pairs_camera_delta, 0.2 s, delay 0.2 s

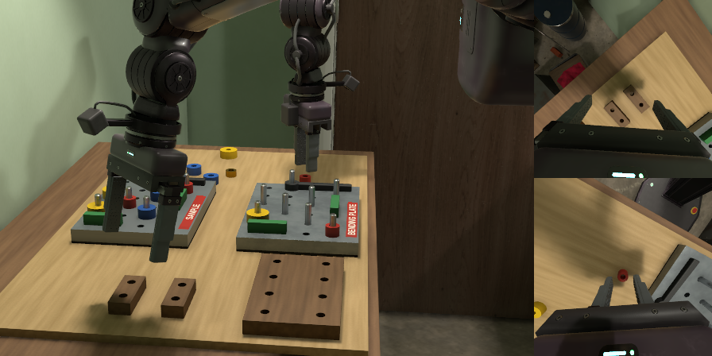R 73 -30 1514, 0 95 32, 40 30 -87, 36. L -167 74 1016, -18 97 18, -62 -25 74, 110. Base. Camera 523, 0 -94 -33

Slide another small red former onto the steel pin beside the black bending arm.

R: position x=+0 y=+26 z=+10 rotation rx=+0.0 ry=-0.2 rz=+0.4 | L: position x=+0 y=+0 z=+0 | base forward=+0 left=+0 turn_left=+0.0
